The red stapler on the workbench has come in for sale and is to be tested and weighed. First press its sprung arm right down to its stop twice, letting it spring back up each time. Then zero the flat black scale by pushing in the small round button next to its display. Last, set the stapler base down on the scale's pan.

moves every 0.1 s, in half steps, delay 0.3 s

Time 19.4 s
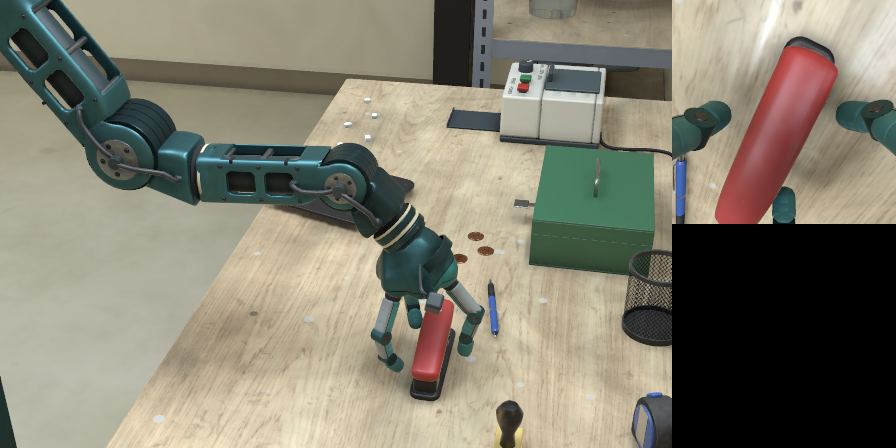C529 R524691514511599502407510535082t500451652i542524652m458524652e437629534

hold
Rt500506500i495497500m505497500
Rt500511500i490494500m510494500
Rt500512500i490494500m510494500
Rt500512500i489494500m511494500
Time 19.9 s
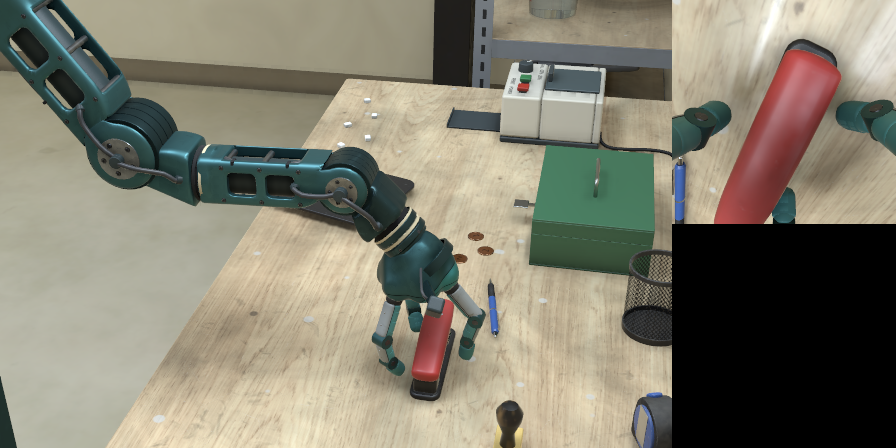C529 R524691514512599502407510535080t500452652i542524653m458524653e437629534

Rt500512500i489494500m511494500
Rt500505500i496497500m504497500
Rt500507498i491495497m509495497
Rt500515495i482490492m518490492
Rt500523490i473484485m527484485
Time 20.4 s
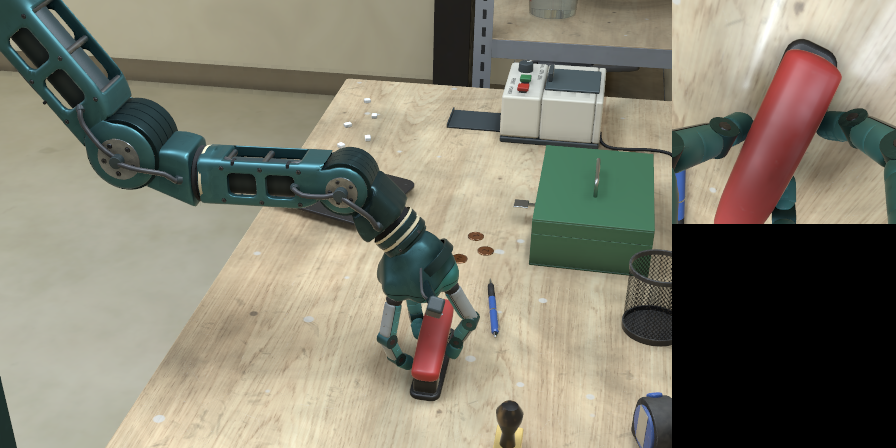C529 R524691514512599502407510535045t500469653i526515653m473515653e437629534

Rt500519492i480488489m522488488
R502490500t500516494i487492494m514492494
R500478500t500514495i494496498m506496498
R500460500t500511496i497498500m502498500
R500444500t500509497i500499501m499499501
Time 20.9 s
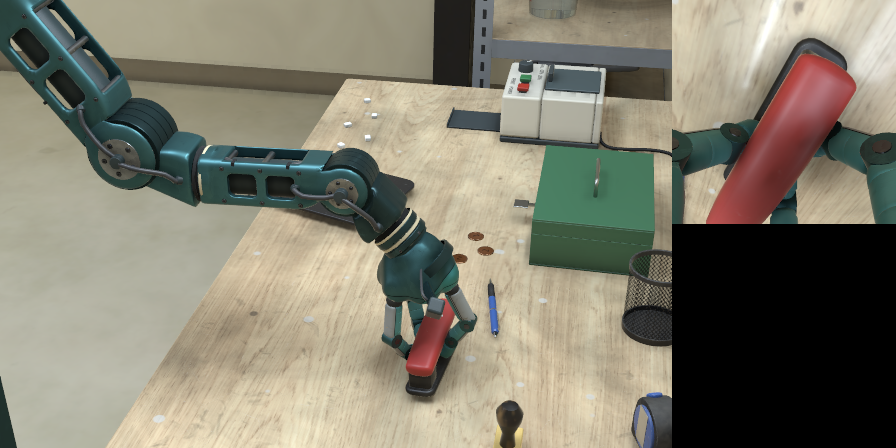C529 R524691514511599502407510535018t500476650i512507646m488507646e437629534

R500438500t500506498i503500501m496501502
R500450500t500504499i505501502m494502503
R500470500t500503500i507501503m492502503
Rt500502500i507501502m493501502
R500496500t500500501m497502501
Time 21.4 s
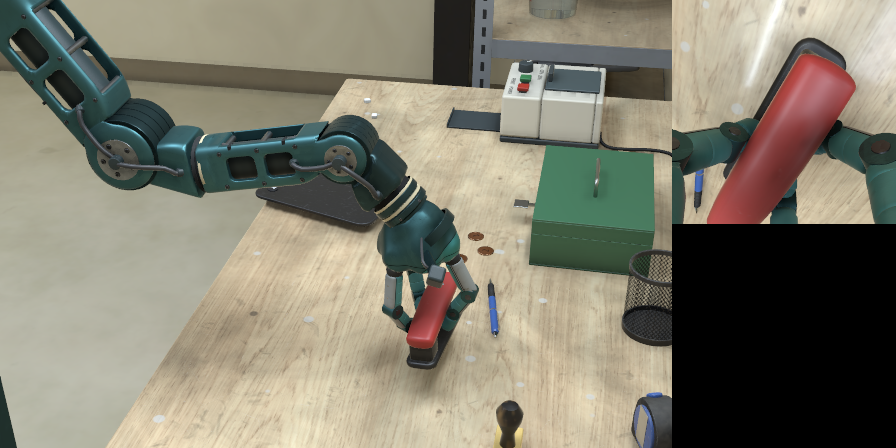C529 R524679514512599502407510535023t500475651i514508649m485509649e437629534

Rt500499500
Rt500499500i502501500m498501500
R499492506t500499500i502501501m498501501
R501482516500498500500t500501499i501500500m499500500
R499468534500496500500t500504499i496498499m504498499
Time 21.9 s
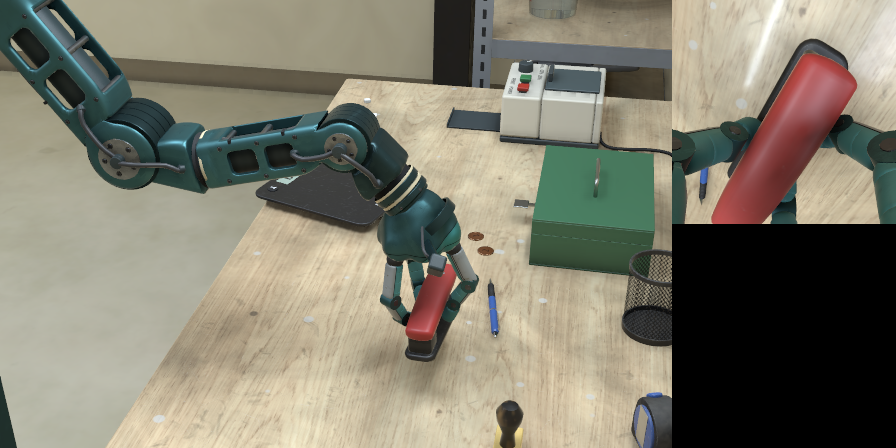C529 R524678514512599502407510535033t500474652i521512651m479512651e437629534

R494454556500494500500t500505498i495497498m505497498
R485452577500492500500t500506498i494497498m506497498
R476462591500490500500
R470476598500490502500
R470488602500490502500t500505499i498499499m503498499
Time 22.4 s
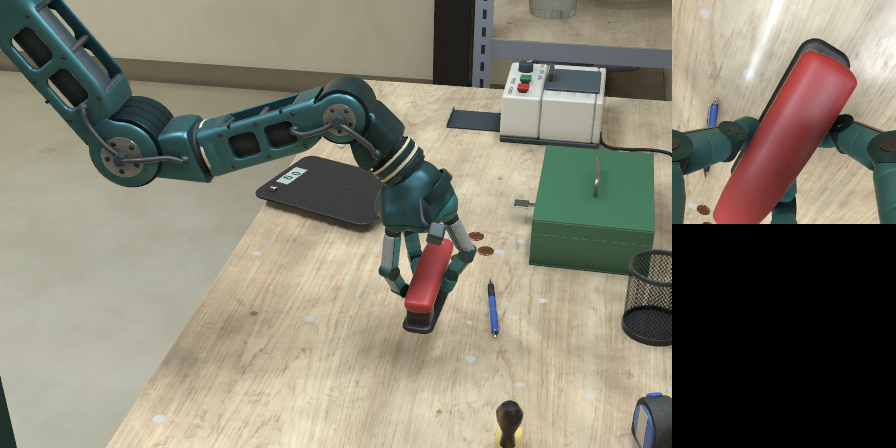C529 R523669525512599503406510531031t500474652i520511651m480511651e436630538

R471496604500490500500t500504499m502499499
R469500604502490500500i499499500m501499500
R471498604502490500500t500503499i499500500m501500500
R473498605500488500500i501500500m499500500
R475498605500488500500t500502499
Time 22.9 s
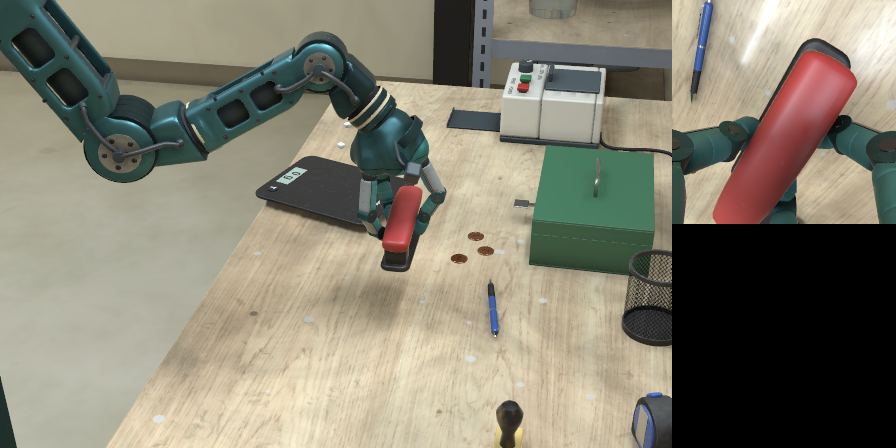C529 R516666552511599504403510522031t500474652i519511651m480511651e430634548

R473500605502490500500
R473500605502490500500
R475500605500490500500t500504499i498499500m502499500
R479498606500490500500t500505499i497498499m503498499
R481500606500488500500
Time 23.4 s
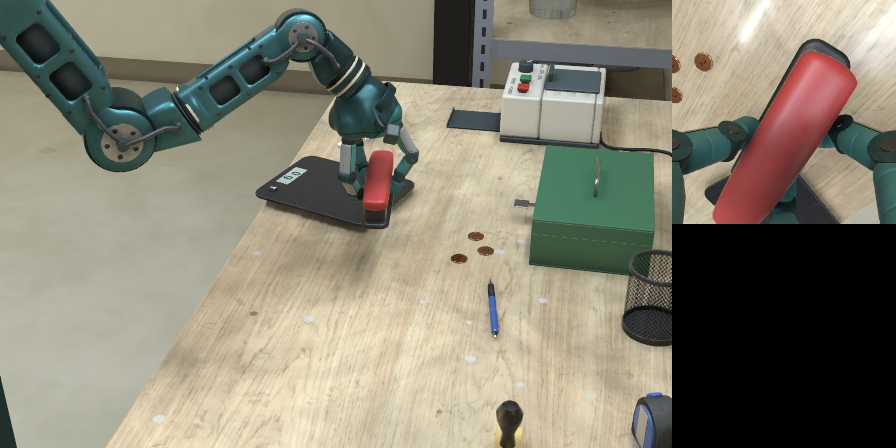C529 R509666580511599505401510513033t500473652i520512651m480512651e427634558

R481506606502488502500
R484512603502488502500t500503499i499499500m501499500
R483524599503488505500i501500500m500500501
R478538589504490509500t500502499m499500500
R476552573506492511500
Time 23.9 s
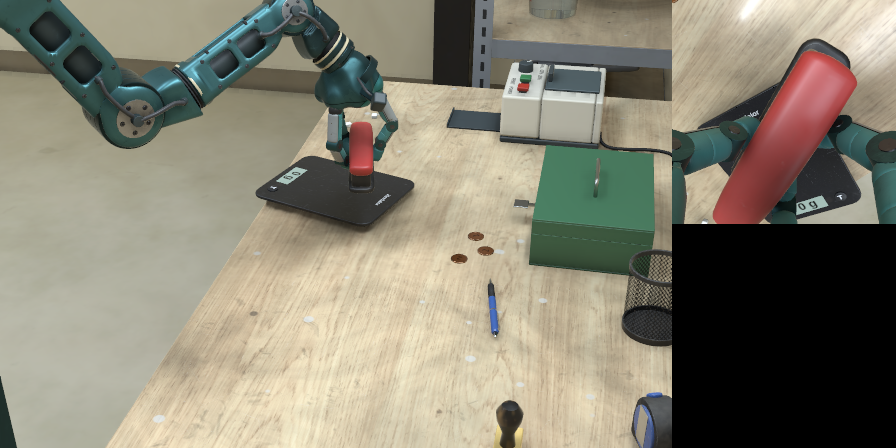C529 R504668608509599506400509503031t500474652i520511651m480511651e428631570

R476562552506494511500t500501500i501501501m499501500
R481562531504496509500
R491554512503498505500t500503499i499500500m501500500
R498536502t500503499i499499499
R500522498i499500499m500500499
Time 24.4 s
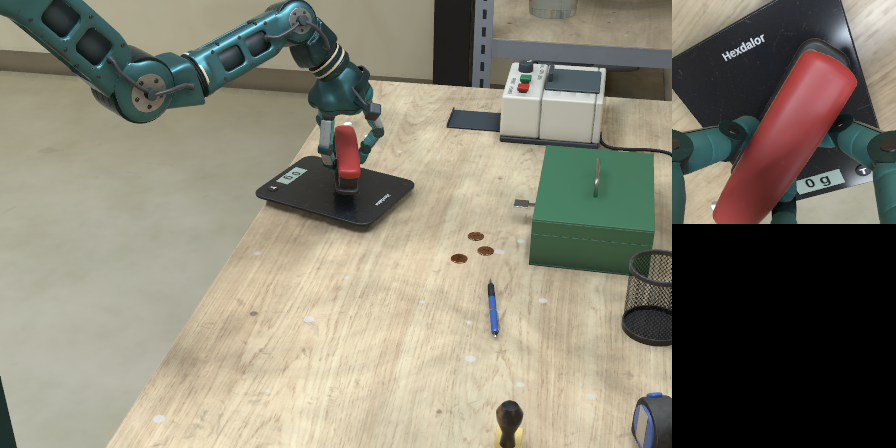C529 R498682625499600509400500496035t500473653i521512652m479512652e430627577

R500510498t500501500m499500500
R500504498
Ri502501501m499501501
hold
hold
